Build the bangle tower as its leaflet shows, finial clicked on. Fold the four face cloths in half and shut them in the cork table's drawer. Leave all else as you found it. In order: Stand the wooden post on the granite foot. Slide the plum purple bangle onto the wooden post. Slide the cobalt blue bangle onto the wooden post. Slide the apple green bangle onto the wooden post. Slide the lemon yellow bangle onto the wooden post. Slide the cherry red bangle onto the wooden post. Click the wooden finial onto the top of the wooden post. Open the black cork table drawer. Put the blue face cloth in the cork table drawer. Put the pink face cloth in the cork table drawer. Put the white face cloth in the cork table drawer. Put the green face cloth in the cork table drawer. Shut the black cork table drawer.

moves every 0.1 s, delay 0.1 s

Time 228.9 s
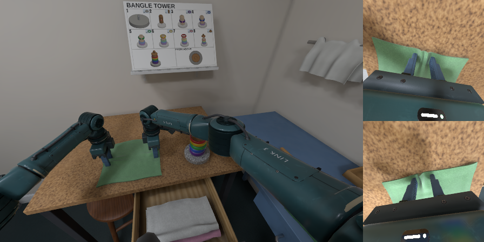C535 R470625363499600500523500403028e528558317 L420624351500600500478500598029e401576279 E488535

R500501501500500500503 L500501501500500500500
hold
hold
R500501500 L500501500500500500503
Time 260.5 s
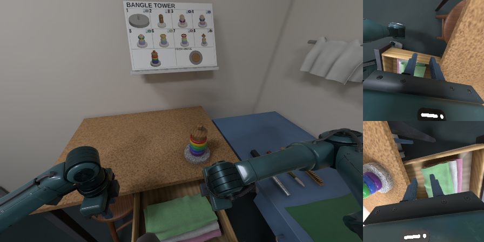C535 R526621314504594535519534408032e597560309 L443616300499600500480500598032e384580256 E488535

R501496499 L479492507
R500497499500501498500 L482494507
R500498500 L487496505
R500498501 L491496503
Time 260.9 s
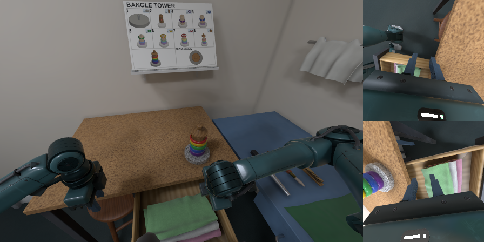C535 R526619314507593535519534408032e595559310 L434613303499600500480500598032e381577254 E488535

R501499500501500500500 L496498501
hold
hold
hold
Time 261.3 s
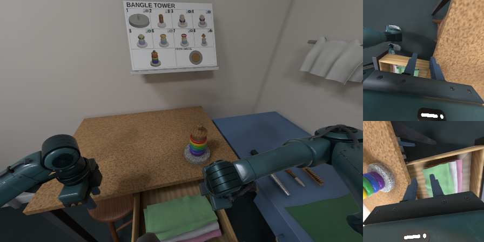C535 R526619314507593536519535408032e595559310 L433612303499600500480500598032e380576253 E488535

B497502500
B488506500
B476513500
R499499499 B463519500
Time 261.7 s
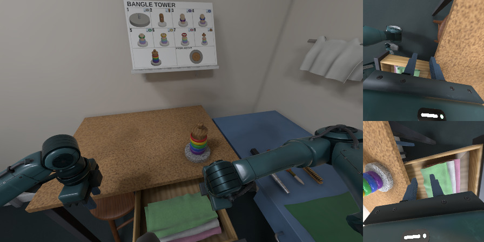C535 R526619314507593536519534408032e595559309 L433612303499600500480500598032e380576253 E488535

B453525500
B448528501
B446529501
B448527500
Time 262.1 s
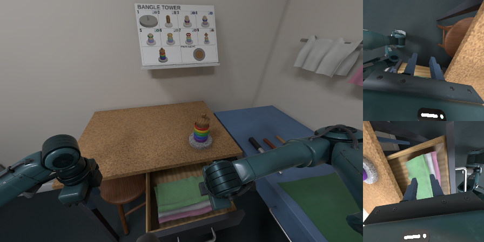C535 R526619314507593536519534408032e595559310 L433612303499600500480500598032e380576253 E488535

B453525500
B461520500
B472515500
B485508500
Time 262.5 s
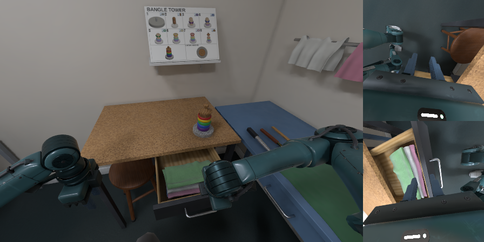C535 R526619314507593537519535408032e595559310 L433612303499600500480499598032e380576254 E488535

hold
hold
hold
hold
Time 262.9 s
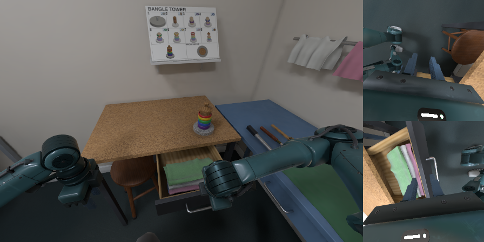C535 R526619314507593536519534408032e595559310 L433612303499600500480500598032e380576253 E488535

hold
hold
R499504497503501500500
R497508494506501499500
